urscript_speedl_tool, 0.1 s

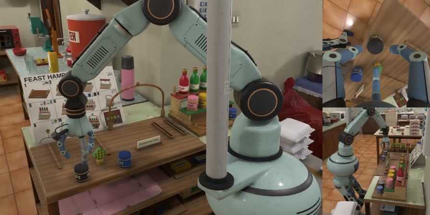R -257 528 798, 0 100 1, -54 -1 84, 66, tips 0 -41 146, 35 21 147, -35 20 147. Base. Camera 634, 1 40 92, 100 -3 0

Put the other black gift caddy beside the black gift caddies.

speedl(in_tool([0.009, -0.008, 0.021, 0.00, 0.00, 0.00]), a=5)
rq_move(135)
set_thumb([0.000, 0.000, 0.000])
set_index([0.000, 0.000, 0.000])
set_middle([0.000, 0.000, 0.000])
set_base([0.000, 0.000, 0.00])
